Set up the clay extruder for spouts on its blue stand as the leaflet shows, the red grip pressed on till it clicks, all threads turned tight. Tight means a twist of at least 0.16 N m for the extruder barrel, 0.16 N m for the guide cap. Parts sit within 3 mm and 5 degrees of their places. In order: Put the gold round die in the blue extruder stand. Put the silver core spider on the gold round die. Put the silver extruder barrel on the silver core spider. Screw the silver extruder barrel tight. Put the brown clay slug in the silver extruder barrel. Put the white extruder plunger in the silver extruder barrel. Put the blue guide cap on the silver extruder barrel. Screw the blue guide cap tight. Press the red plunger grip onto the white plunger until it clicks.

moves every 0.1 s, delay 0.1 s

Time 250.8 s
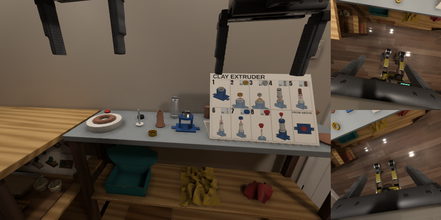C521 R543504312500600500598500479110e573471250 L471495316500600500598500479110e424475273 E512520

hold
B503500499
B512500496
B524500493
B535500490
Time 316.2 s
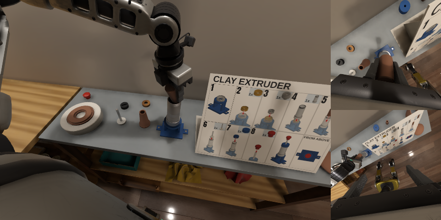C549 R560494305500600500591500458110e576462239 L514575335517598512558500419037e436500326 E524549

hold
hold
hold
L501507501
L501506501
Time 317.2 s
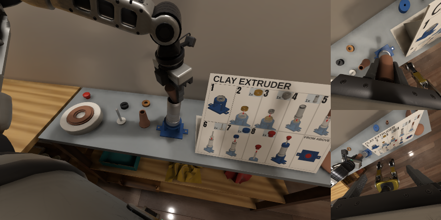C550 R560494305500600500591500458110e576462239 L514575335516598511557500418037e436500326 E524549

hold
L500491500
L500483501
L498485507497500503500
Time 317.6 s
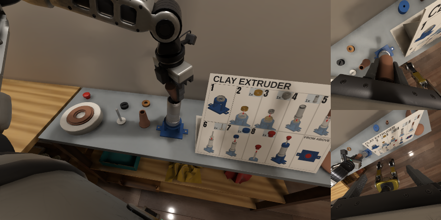C550 R560494305500600500591500458110e576462239 L514571335516598511557500418037e435499325 E524549

L494495514495500507500
L491506526493500510500
L488515536492500511500e519509508
L485527539492500512500e524515511
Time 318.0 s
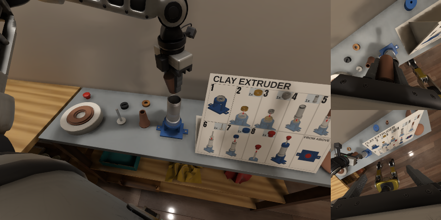C550 R560494305500600500591500458110e576462239 L510573346503600501557499418037e441501327 E524549

L485538537492500512500e527524513
L486548532493500512500e529529512
L488553525494500510500e528533510
L491556517496500507500e525535508
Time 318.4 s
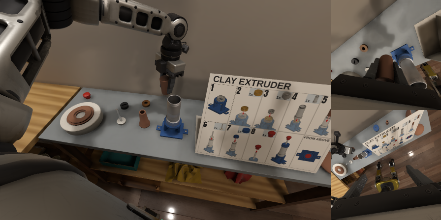C550 R560494305500600500591500458110e576462239 L504593360486598489558499418037e453514332 E524549

L495558510498500505500e519540505
L497554504499500503500e513540503
L499546501e509531500
L500529501
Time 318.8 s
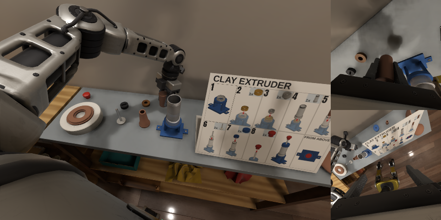C550 R560493305500600500591500458110e576462239 L503615362481597486558500418037e460529334 E524549

L500514500
L501507500
L500506500
L500506500
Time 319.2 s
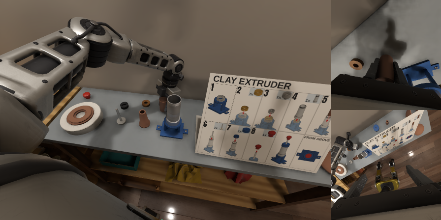C550 R560494305500600500591500458110e576462239 L503620363481597487558500418037e461533334 E524549

L500506500
hold
L500501500
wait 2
L500501500500500500521
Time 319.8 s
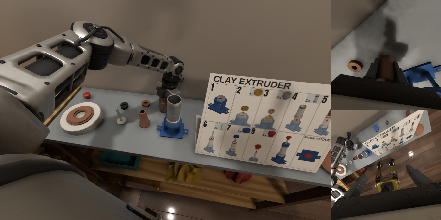C550 R560494305500600500591500458110e576462239 L503622363481597487558500418037e461534333 E524549

hold
hold
L500500500
L500496500501500499500
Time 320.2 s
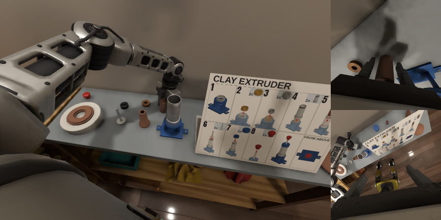C550 R560494305500600500591500458110e576462239 L503622362481597487558500418058e461534333 E524549

L500488500502500497500
L501483501504500494500
L500481501506500491500
L500481500507500489500
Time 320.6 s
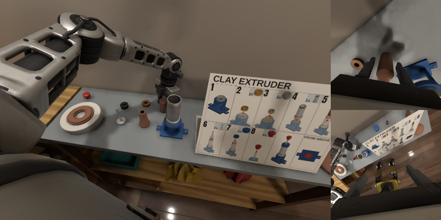C550 R560494305500600500591500458110e576462239 L503616363489599493558500418058e453528334 E524549

L501482499507500490500
L501487499505500493500e483488498
hold
hold
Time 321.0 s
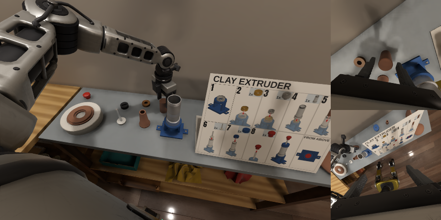C550 R560494305500600500591500458110e576462239 L503610363500600500558500418058e445524333 E524549

hold
hold
L499500499
L499500499500500500476
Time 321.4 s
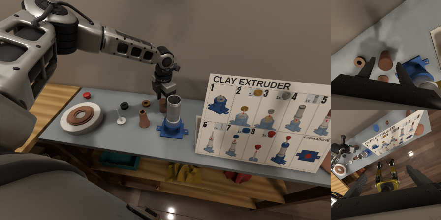C550 R560494305500600500591500458110e576462239 L503611362500600500558500418058e445524333 E524549

hold
hold
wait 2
L499500500500500500497
hold
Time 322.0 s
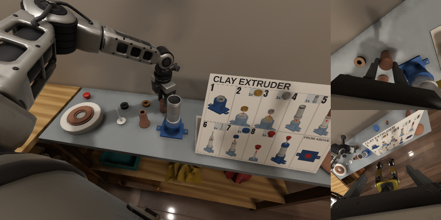C550 R560494305500600500591500458110e576462239 L503611362500600500558500418037e445524333 E524549

hold
hold
L500486500
L500470500
L502453499
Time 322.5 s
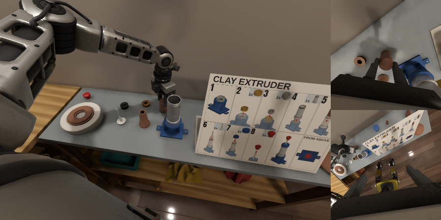C550 R560494305500600500591500458110e576462239 L502607362500600500558500418037e443521333 E524549

L503444496e492472494
L505440492e495469493
L508441486e495472492
L510444479e498474492
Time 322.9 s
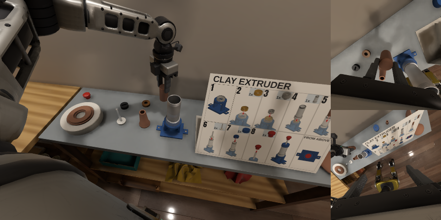C550 R560494305500600500591500458110e576462239 L504583360500600500558500418037e440509330 E524549

L511448472e499474491
L512456465e500477491
L513466460e501481492
L511480462e503485494
